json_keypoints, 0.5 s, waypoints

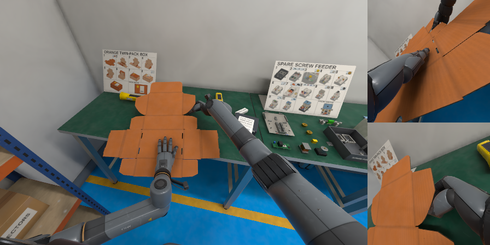R 760 94 866, -8 90 -43, 98 -1 -21, 13, tips 16 31 124, 25 61 124, 6 61 124, -14 62 121. L 487 145 751, 51 10 -86, -83 -22 -52, 32, tips 59 -103 74, 34 -146 93, 6 -156 98, -22 -145 96. Base. Head 9 43. Camera 131 13 1355, 72 12 -68, 16 -99 0
{"right": {"points": [769.3, -13.4, 917.7, 743.2, 94.6, 869.4, 775.9, 94.3, 862.5], "thumb": [16.0, 31.3, 124.0], "index": [24.8, 61.2, 124.4], "middle": [5.6, 61.4, 124.2], "ring": [-13.9, 62.2, 121.1]}, "left": {"points": [425.8, 132.9, 853.4, 465.4, 139.5, 737.4, 508.1, 150.8, 764.2], "thumb": [59.4, -102.8, 73.9], "index": [33.7, -145.8, 92.9], "middle": [5.6, -156.1, 97.5], "ring": [-22.0, -145.1, 96.0]}, "base": [0.0, 0.0, 0.000], "head": [0.159, 0.750]}

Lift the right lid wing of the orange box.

{"right": {"points": [776.9, -12.8, 913.5, 751.3, 95.1, 864.9, 783.1, 94.7, 858.1], "thumb": [16.6, 32.1, 124.0], "index": [25.2, 61.9, 124.5], "middle": [5.6, 61.2, 124.7], "ring": [-14.3, 62.1, 121.2]}, "left": {"points": [433.1, 133.2, 853.1, 462.9, 140.3, 735.6, 495.6, 148.1, 750.1], "thumb": [57.5, -103.5, 74.5], "index": [32.8, -141.3, 97.7], "middle": [5.6, -150.4, 105.0], "ring": [-22.0, -143.1, 98.0]}, "head": [0.162, 0.749]}
